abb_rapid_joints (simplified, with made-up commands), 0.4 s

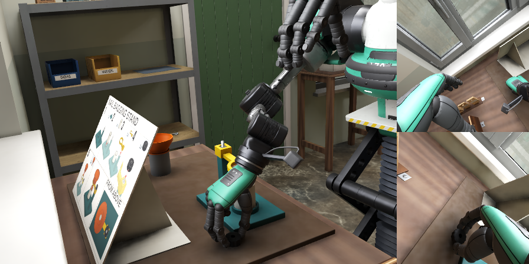R joints 55 13 -63 85 15 -79 61, 567 17 30, 0 0 -100, 100 -3 0, 25, tips 15 25 124, 24 66 126, 7 64 125, -10 40 62, -21 40 56. L joints 107 52 -66 114 75 -97 57, 491 161 383, 0 0 -100, -100 0 0, 96, tips 15 12 123, 21 -106 124, 4 -106 125, -13 -107 122, -28 -104 102. Torso joints 231. Camera 899 564 445, -43 -85 -29, -88 47 -8
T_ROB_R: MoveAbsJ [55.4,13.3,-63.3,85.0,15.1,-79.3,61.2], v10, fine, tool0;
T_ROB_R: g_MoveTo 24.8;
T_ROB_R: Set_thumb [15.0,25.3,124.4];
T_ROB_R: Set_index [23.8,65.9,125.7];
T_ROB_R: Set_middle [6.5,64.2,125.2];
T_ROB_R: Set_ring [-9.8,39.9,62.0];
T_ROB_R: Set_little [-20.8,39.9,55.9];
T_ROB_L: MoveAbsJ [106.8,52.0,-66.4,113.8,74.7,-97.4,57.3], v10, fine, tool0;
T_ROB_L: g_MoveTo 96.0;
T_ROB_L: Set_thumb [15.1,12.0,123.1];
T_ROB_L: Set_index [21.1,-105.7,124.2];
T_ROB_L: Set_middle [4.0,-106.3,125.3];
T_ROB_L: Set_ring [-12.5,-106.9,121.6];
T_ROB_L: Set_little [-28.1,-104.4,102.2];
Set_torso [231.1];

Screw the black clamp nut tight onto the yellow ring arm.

T_ROB_R: MoveAbsJ [59.5,16.1,-60.6,92.4,20.8,-85.4,57.2], v200, fine, tool0;
T_ROB_R: g_MoveTo 9.6;
T_ROB_R: Set_thumb [15.9,38.2,121.4];
T_ROB_R: Set_index [22.8,57.8,123.8];
T_ROB_R: Set_middle [5.5,58.2,123.2];
T_ROB_R: Set_ring [-9.7,40.8,57.5];
T_ROB_R: Set_little [-21.1,40.7,52.7];
